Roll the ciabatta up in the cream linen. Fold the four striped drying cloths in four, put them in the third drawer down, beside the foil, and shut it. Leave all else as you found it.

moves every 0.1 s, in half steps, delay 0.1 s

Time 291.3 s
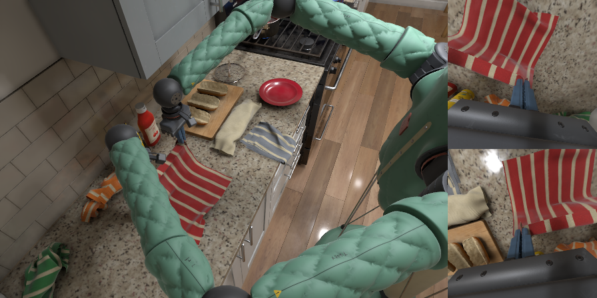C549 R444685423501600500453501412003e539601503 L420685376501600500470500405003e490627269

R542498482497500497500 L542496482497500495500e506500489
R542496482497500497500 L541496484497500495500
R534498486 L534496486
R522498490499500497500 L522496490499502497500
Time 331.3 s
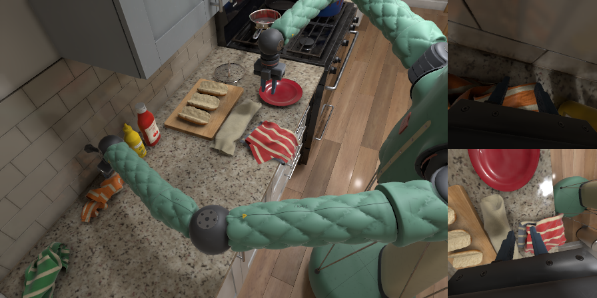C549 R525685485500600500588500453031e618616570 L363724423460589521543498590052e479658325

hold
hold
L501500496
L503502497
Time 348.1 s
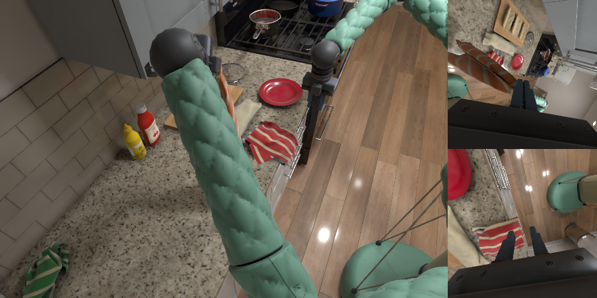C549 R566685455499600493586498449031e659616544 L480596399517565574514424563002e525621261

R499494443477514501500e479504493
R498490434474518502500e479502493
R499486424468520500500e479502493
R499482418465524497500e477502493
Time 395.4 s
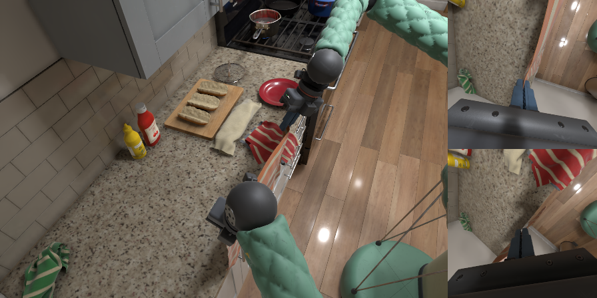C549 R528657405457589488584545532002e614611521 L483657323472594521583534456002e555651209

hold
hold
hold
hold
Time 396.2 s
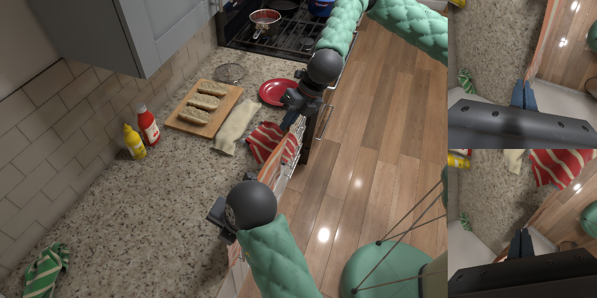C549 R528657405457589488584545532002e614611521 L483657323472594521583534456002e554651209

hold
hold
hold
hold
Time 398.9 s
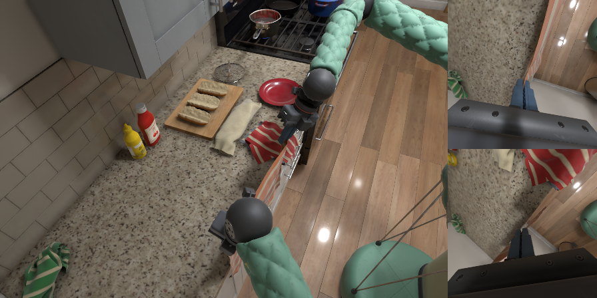C549 R527674405459590486585543531002e612622522 L483674323474595519583532455002e557656207

R501526503499502497500e489520494 L501526503499500497500
R499522504496504494500e491516495 L499522504497500495500
R492518506494504492500 L492518506496500492500
R484516512493506489500 L484516512495500490500
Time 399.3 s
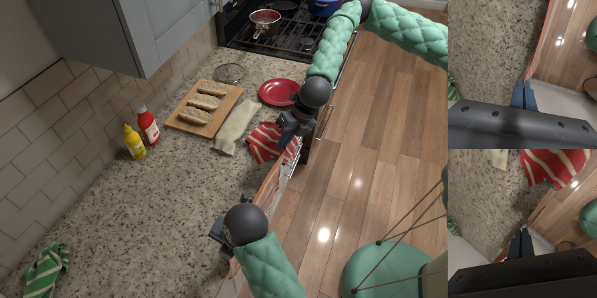C549 R526681405461591486586541529002e612625522 L482681324477596518585528455002e556658209

R476514515492506487500 L476512515493500489500
R471514520491506489500 L471512520493500489500
R466510521491506489500 L465510523493500489500
R464508522491506489500 L464510522495500490500
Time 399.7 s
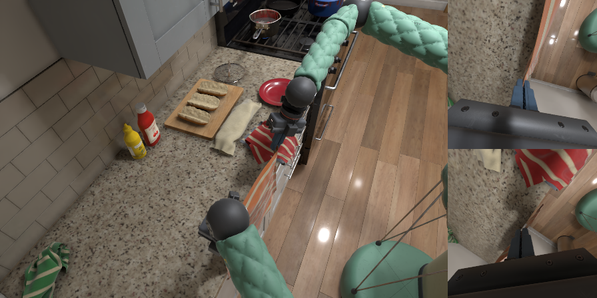C549 R520684409469593481591535523002e611629522 L475684327486598513587519454002e548660218

R462510521491508489500e481514486 L464510520495500490500
R464512520494508487500e480518485 L464510520493498489500
R469512519494508487500e480522485 L467512519493498489500
R471514518493508489500e481520486 L471514518494500492500
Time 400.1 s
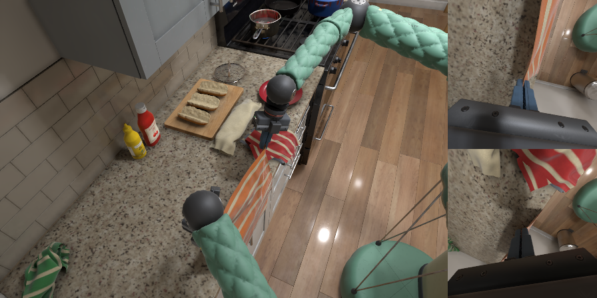C549 R511687413477595477595527516002e608631520 L467687332494599509588509453002e541662228

R474516517493508489500 L474514517496500492500e470506549
R474514517495508490500 L474514517494500492500
R472514516495508490500 L474514517494500492500
R472518516493508489500 L474518517494500492500
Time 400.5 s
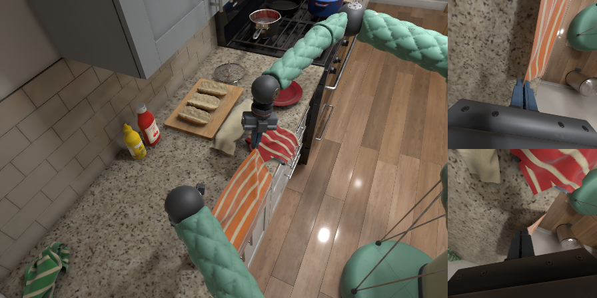C549 R505691417484595474598519509002e606634518 L460692335501600505588501453002e536662236

R474518517493508489500 L474518517496500492500
R473518519495508490500 L474518517497500491500
R474518517495508490500 L476516515494500492500
R474518515495508490500 L476516517494500492500
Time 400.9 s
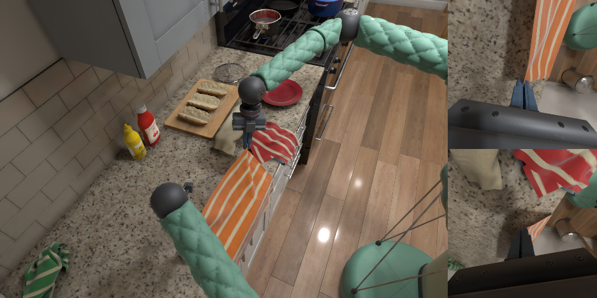C549 R498696420490595470599511503002e603639515 L453697339508600502588494453002e532663245

R474520515496506492500 L474518517
R474520517497504495500 L474520517497500497500
R474520515497504495500 L476520515497500497500
R476520515498506493500e473518472 L476520515497500495500
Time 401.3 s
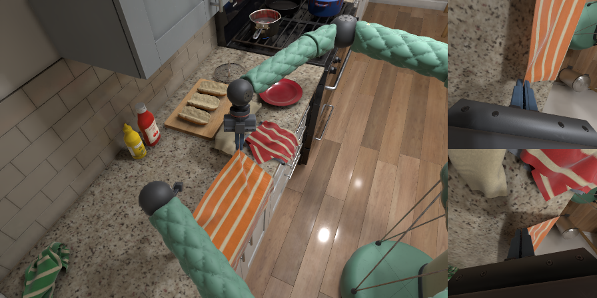C549 R491702424495594467600505498002e600643512 L446702343513599498588488453002e529664254

R476522515498506493500e475518473 L476520515
R474522515497506495500e472524470 L476520515497500497500
R476524515497504495500e474526471 L477522514497500497500
R479520514499504496500 L481520515499500497500
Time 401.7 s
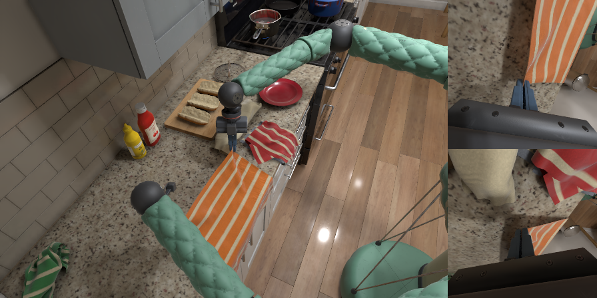C549 R484707427498594465600500494002e596645509 L440708346516599497587484454002e526665262

R486516510499504496500 L486516510499500497500
R492508506 L492508506
L499502504
hold
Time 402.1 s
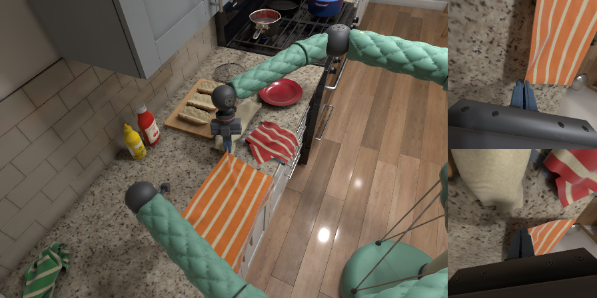C549 R482710429500594465600497492002e595647507 L438711347517598496587483454002e525666266

R504496501
hold
L502496501499500497500
hold
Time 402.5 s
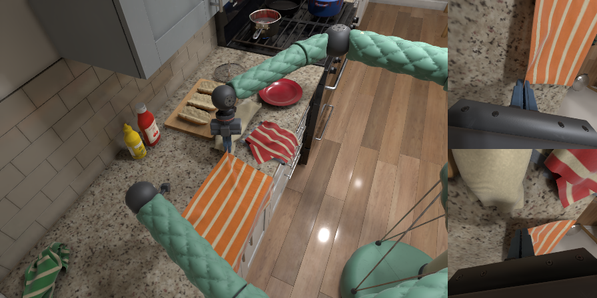C549 R482710429500594465600498493002e595647507 L438711347517598496587483454002e525666266

L503496503500500500500
L504496501
hold
hold
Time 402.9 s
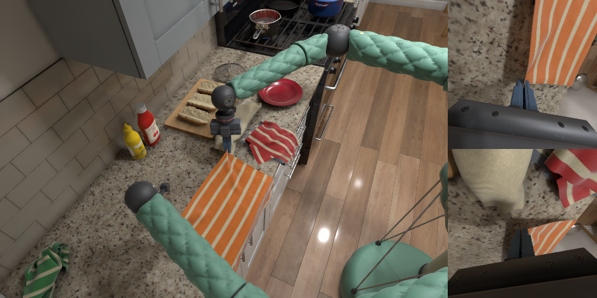C549 R482710429500594465600498493002e595647507 L438711347518598496587482454002e525666266

hold
hold
hold
hold
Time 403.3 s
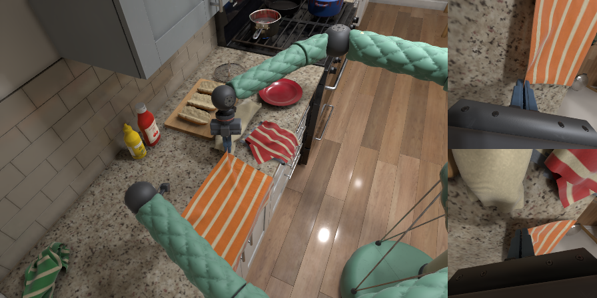C549 R482710429500594465600498493002e595647507 L438711347518598496587482454002e525666266

hold
hold
hold
hold
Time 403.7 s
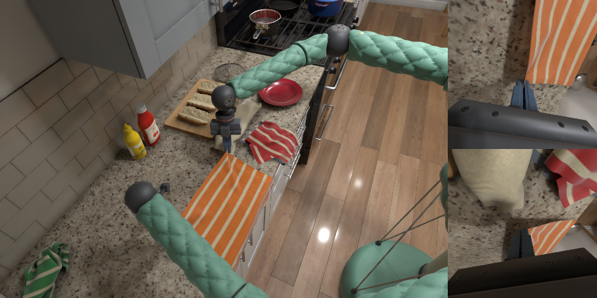C549 R482710429500594465600498493002e595647507 L438711347518598496587482454002e525666266

hold
hold
hold
hold
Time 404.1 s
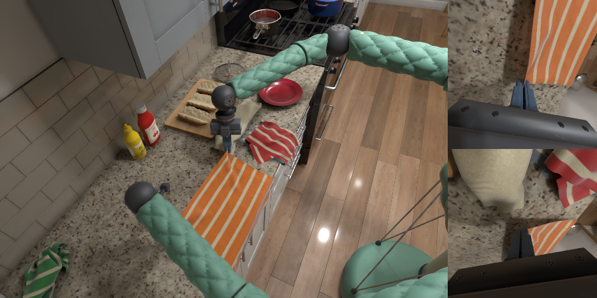C549 R482710429500594465600498493002e595647507 L438711347518598496587482454002e525666266

hold
hold
hold
hold
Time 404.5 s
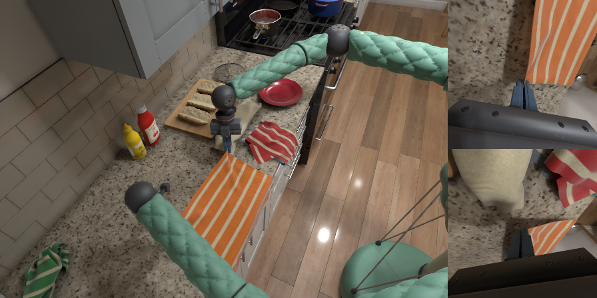C549 R482710429500594465600498493002e595647507 L438711347518598496587482454002e525666266

hold
R497498503 L499496504
R492498506 L492496506
R484498510 L484496510
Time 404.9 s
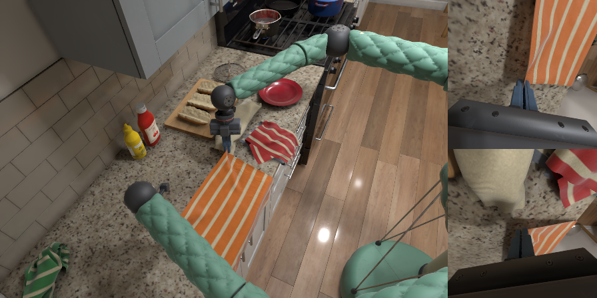C549 R481710429500594465600498493002e594647506 L437711348518598496587482454002e524666268

R479496514 L479496512
R479496514 L477496514
R479496514500502500500 L479494514500500500500
R484496510 L484494510
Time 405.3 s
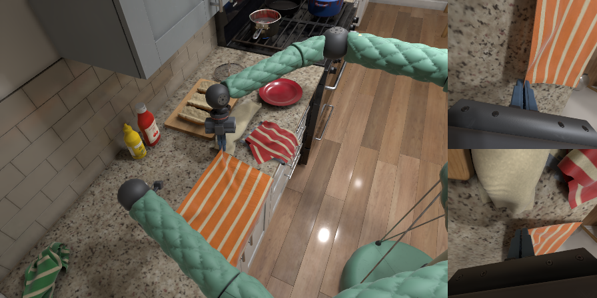C549 R475711432500594465600497492002e592648504 L431711350518598496587482454002e523665274

R489496507500500500500 L491494508
R497496503 L497496503
hold
L504496501
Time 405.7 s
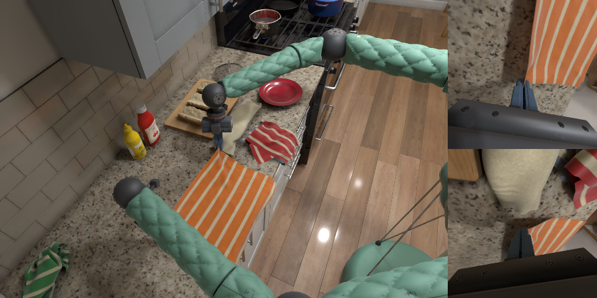C549 R473710433500594465600497492002e591648503 L429711351518598496587482454002e522664277

hold
hold
hold
hold
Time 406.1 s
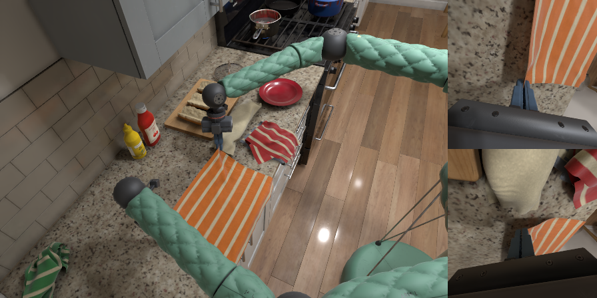C549 R473710433500594465600497492002e591648503 L429711351518598496587482454002e522664277

hold
R507488498499498502500 L509488499e498492520
R514480496503498505500 L516480495503500503500
R523470493503496509500 L524468491504500508500
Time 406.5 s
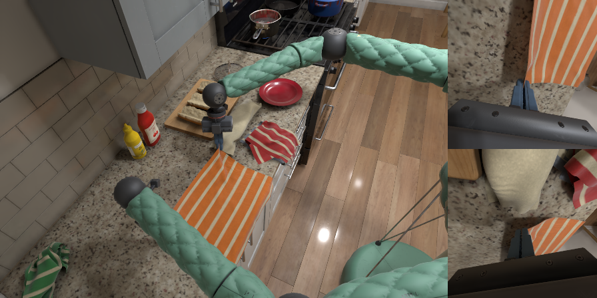C549 R474709432499594466600499493002e592647504 L430709351517598497587484454002e522663274

R532464485505492512500 L531464489505500510500
R537462484506492514500e507480511 L536462486506500513500
R537466484506492514500e509480511 L537466484506500513500
R537470482508490515500e513488513 L537472482508500513500
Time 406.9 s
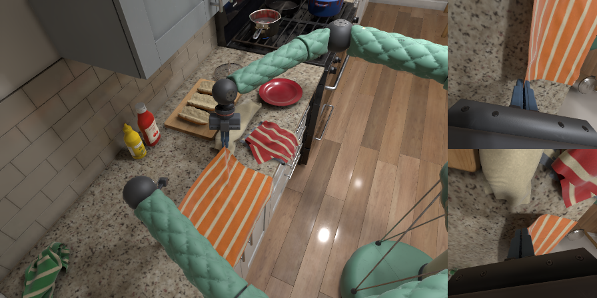C549 R481702429491595470600510499002e597641510 L437702347508600501588494453002e526663260

R539478483509490518500 L537476482510500516500
R542482482512490521500 L540480481509500518500
R542482482512490523500 L542480482511500518500
R542482480512490523500 L542480482511500518500
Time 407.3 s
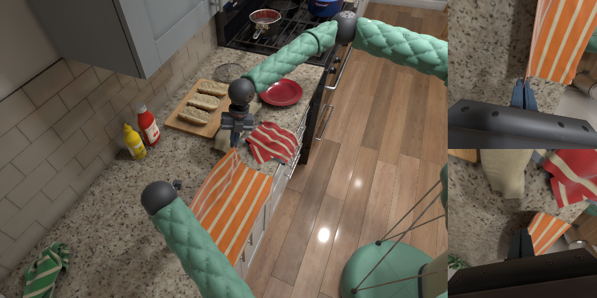C549 R490698424478595477597524508002e602637515 L445698343495599509588509453002e532665245

R544486481512490521500 L542486480511500518500
R542492480512488521500e508488507 L542490482511500518500
R542496482512488521500e508490507 L542494482510500520500
R543498482514488521500 L542498480510500522500
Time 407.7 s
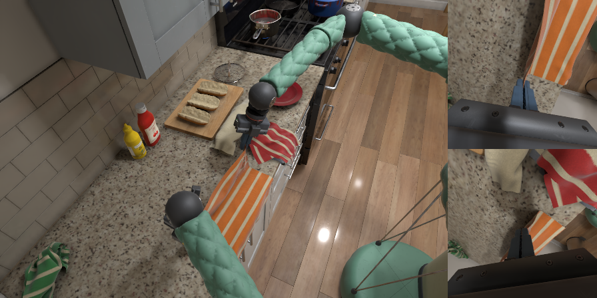C549 R498696420465592484591538519002e607633519 L454697339480597516586525455002e541666230

R544504481515488519500 L542502480512500523500
R544510481515488518500 L542506480512500521500
R542512480515488518500 L540510479512502521500
R542514482515488519500e500504500 L540512481512500523500
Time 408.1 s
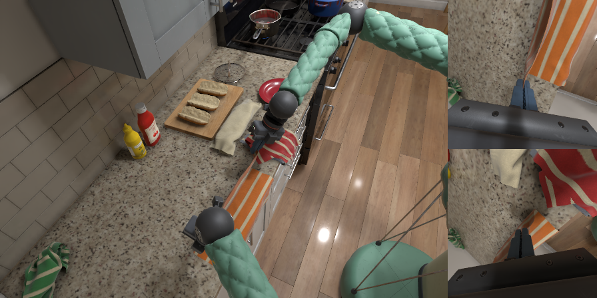C549 R507698415453588490582547532002e609633521 L463698334465590525580543457002e552667216

R539516483515488519500 L539514483512500523500e546504450
R539522483514488515500 L537518482512500521500e544498455
R539526483513488511500 L537520484510500520500
R538534485512490508500 L537530484510500520500
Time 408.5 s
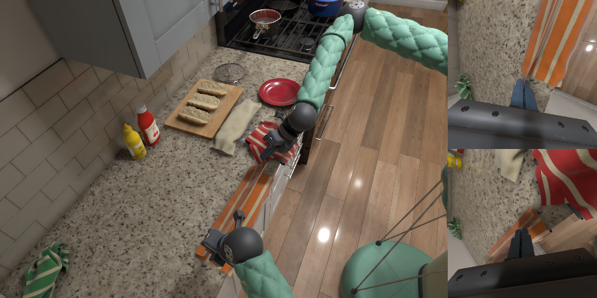C549 R517704411443582495572552546002e609633521 L471704330449580533571560462002e562666204

R535536484512490508500 L534534486511502518500
R532538485512488508500 L530536486509502518500
R529540488510490509500 L528536486509500518500
R528542490508492507500 L527538488508500515500
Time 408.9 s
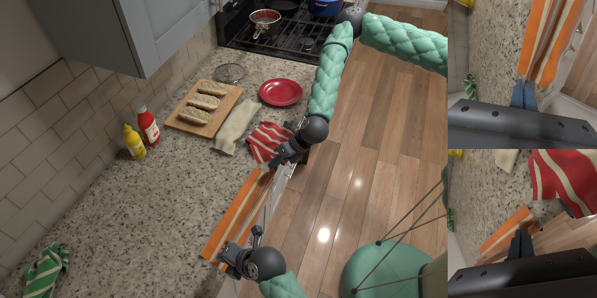C549 R522712408439579497566552554002e608639520 L477711326441571538563570466002e572666196

R526542490508494507500 L524540491506500513500
R522542490506494506500e487524487 L521540492505500512500
R520544492507494504500e485520487 L519542493505500510500
R514532496505496504500e489522488 L514530496506500508500
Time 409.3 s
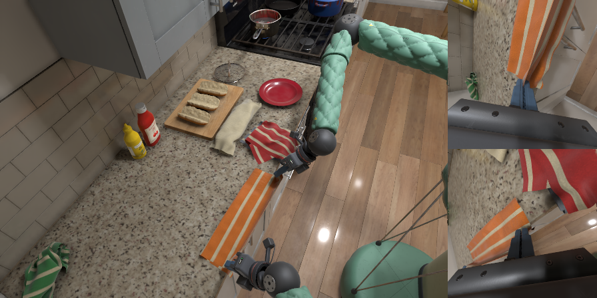C549 R526722405436577499561552560002e607644519 L481720324435564541557577470002e578667192

R509524499503498503500e494520494 L509522497503500505500
R504508501 L504506499501500504500
hold
R504496501
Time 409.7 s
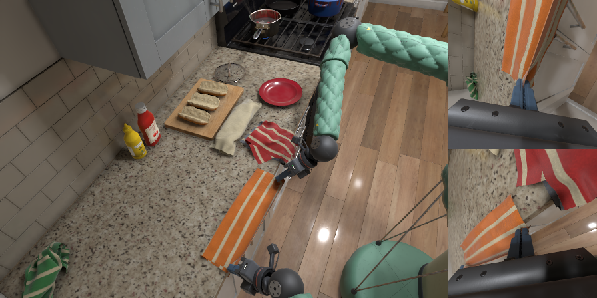C549 R527726405435576499560552561002e606647518 L482724324433562542554579471002e579669192

hold
hold
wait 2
L500496500
hold
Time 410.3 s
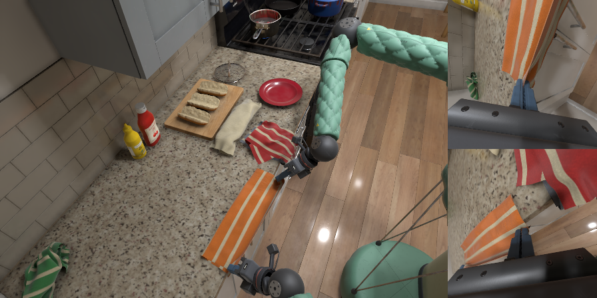C549 R527725405435576499560552561002e606647518 L482724324433562542554579471002e579669192

hold
L504498501
hold
hold
hold
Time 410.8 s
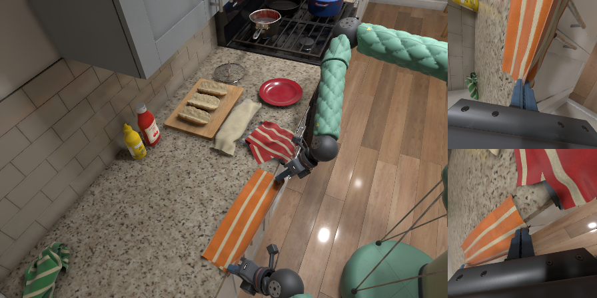C549 R527725405435576499560552561002e606647518 L482724324433562542554579471002e579669192

hold
R497490503499500497500 L497488503499500497500
R491480508497502497500 L492478506496498492500
R482468511493506496500 L484470512494498487500
R477462514492506493500 L476464515490500484500
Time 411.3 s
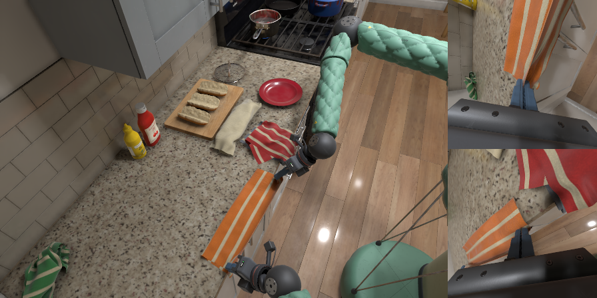C549 R525722406437577499563552558002e607645519 L479721325436566540559575469002e576668194

R472458516490506491500e501474503 L472458516489500482500
R467458519488508490500 L471458518490500480500
R467460519487512489500e498478499 L469462517488500477500
R464464520483514486500 L467466519486500477500
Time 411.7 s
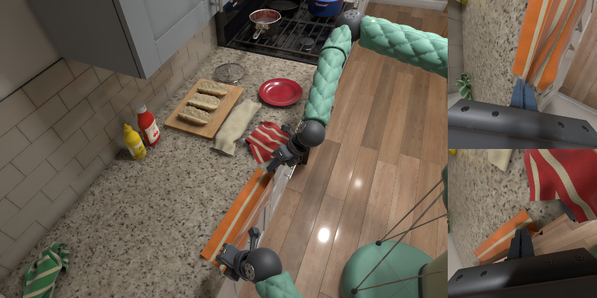C549 R517713410443582496570551549002e608639520 L472713329448579534569562463002e566668202

R462464521482514484500 L464466520487498475500
R461464523482516484500 L464468522486498472500
R463474524484516484500 L464474520485500474500
R459478523482516484500 L464478522485500474500
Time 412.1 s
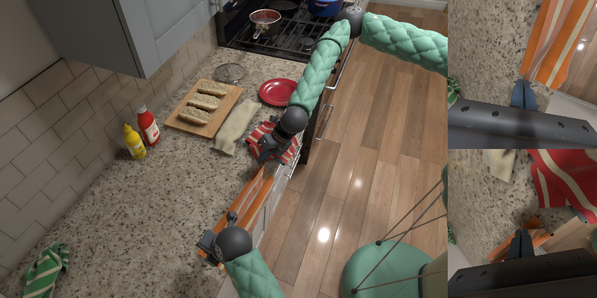C549 R508707415453588491581547534002e608637520 L464707333465590525580543458002e553669215

R462486521483514482500e483500486 L466488521486500477500e459506550
R464492520485514481500e478500483 L466494521488500479500e445504573
R467494519486514479500e477508480 L467496519488500479500e446504577
R467498519486512477500e475518479 L469498519488500479500e450502576
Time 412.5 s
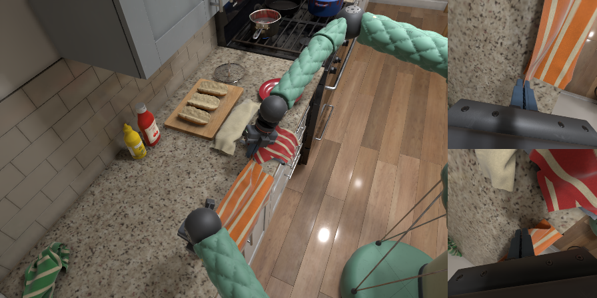C549 R500706419465592485591538520002e606636518 L456706337481597516586525454002e543669228

R464496522485512476500e472520476 L469496519490500480500
R466498521484514478500e474520477 L469498519489498482500
R466496521486514479500 L468496521487500481500
R467496519488512479500 L468496521489500482500
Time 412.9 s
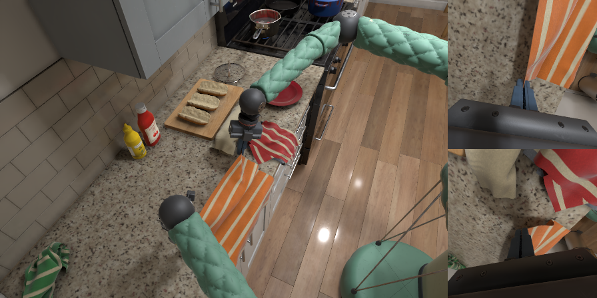C549 R491706424480595476597522507002e602639515 L448706342496600508588507453002e534667243

R464498522489510482500 L466496521490500484500
R459502523491510482500 L462500521492500485500
R459506525492508485500 L461504523492500487500
R456510526492508485500 L459510525492500487500
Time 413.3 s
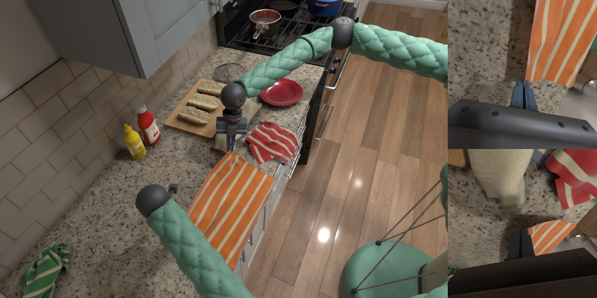C549 R482707428491595470600509499002e596643509 L439707346509600502588493453002e527666258

R459514525492508485500e457526451 L460512525493500489500
R461514523494506487500e456524448 L464514522493500489500
R471510518496504492500e465520457 L472510516494500492500
R481506513497504495500 L481506513e483496574
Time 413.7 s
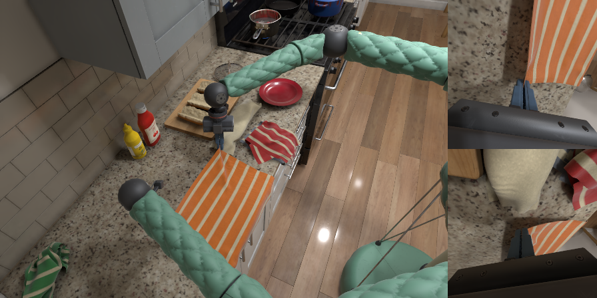C549 R473710433499594465600499494002e591646503 L430711351517598497587483454002e522664274

R491500508 L494502506498500499500
R499494502
hold
R504498501501500498500
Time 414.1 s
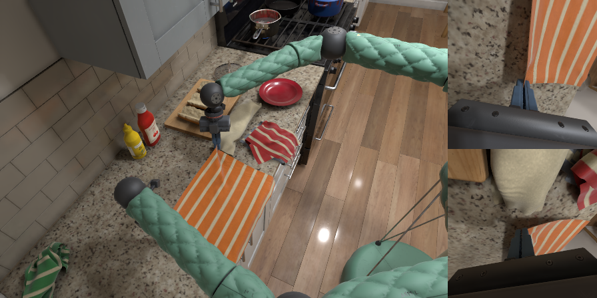C549 R472711434500594465600498493002e590645502 L429711352517598496587483454002e522663276

R501498503
hold
hold
hold
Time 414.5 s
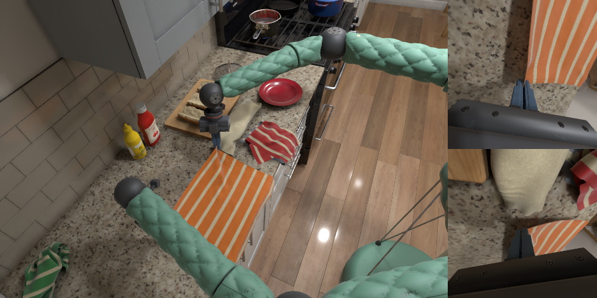C549 R471711434501594465600497493002e589646501 L429712352518598496587483454002e522663277

R504494499 L506494500
L506494500
hold
R502496501
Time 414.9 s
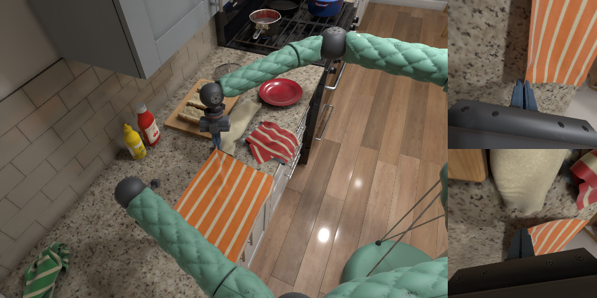C549 R471711434501594465600497493002e589645501 L429711352517598496587483454002e522663276

hold
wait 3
R509494497501500503500 L511492497502500501500
R519490493502498507500 L520490492503500503500
R529486488503496509500 L528486486504500508500
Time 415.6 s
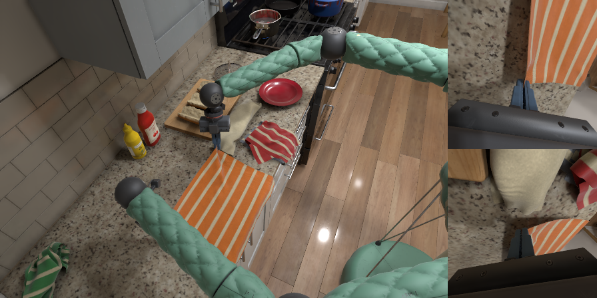C549 R472710433499594466600498494002e591645503 L430711351517599497587484454002e523664273

R537484484505494512500 L535482482505500510500
R540486481505494512500 L540482481505500510500
R540488481506492513500 L540486481507498511500
R539492483508492515500 L539494483507498511500
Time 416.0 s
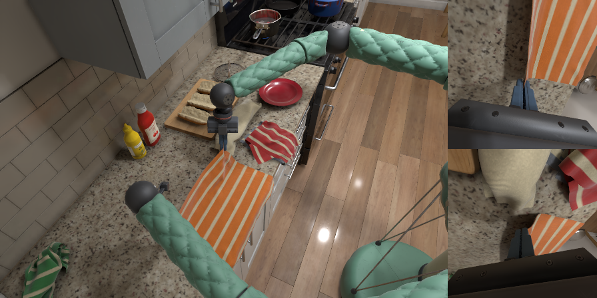C549 R480708429492595469600508498002e596643509 L438708347509600501588492453002e527666259

R539496483509492518500 L537496482508500513500
R537498484510492520500 L535496484509500518500
R534496486512490523500e510492509 L535496484511500518500e525510449
R532496485512490523500 L534494486511500518500
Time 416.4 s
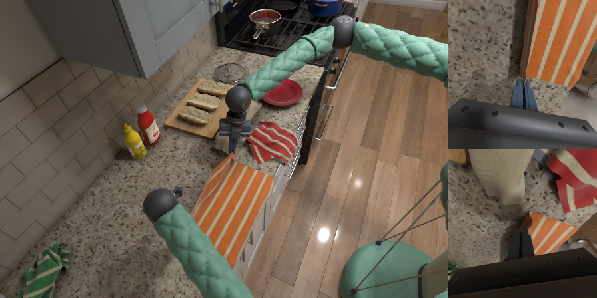C549 R487708425480595476597522506002e601640514 L445708343497600507588506454002e534668244

R532498485512490521500 L534494486510500520500
R531498487512490521500 L534496486510502520500
R534498486512490521500 L532496485511500518500
R537500484512490521500 L533498483510500520500
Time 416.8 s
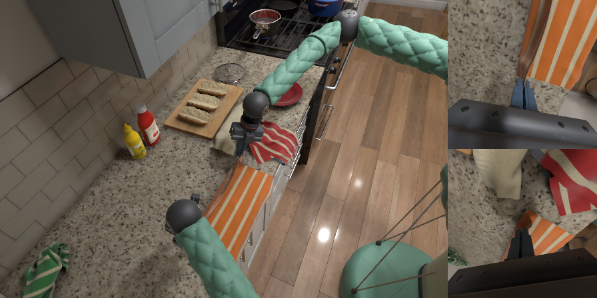C549 R494707422466593483592536516002e605637517 L452708339483597515586522454002e541669231

R537502484514488521500e503496503 L537502482512500523500e517510478
R539508483515486519500e500496500 L537504482514500523500e539508450
R540512481515486518500 L538508481514500523500
R540516481515488518500 L538512481514500523500
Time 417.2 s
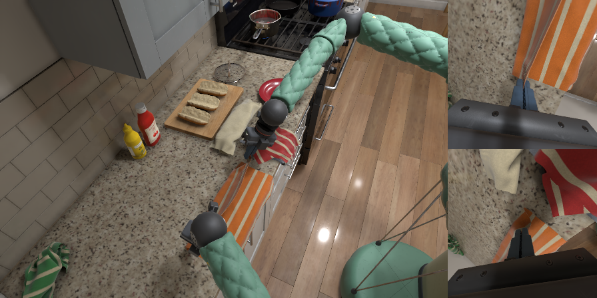C549 R502709418454588489583547529002e607636519 L459709335467591523581540458002e551670217

R537516482515488518500 L538514485512500523500
R537518484514488515500 L536516486512502521500
R536520486513488513500 L534518486512502521500
R534524486513488511500e490510493 L533520483510500522500
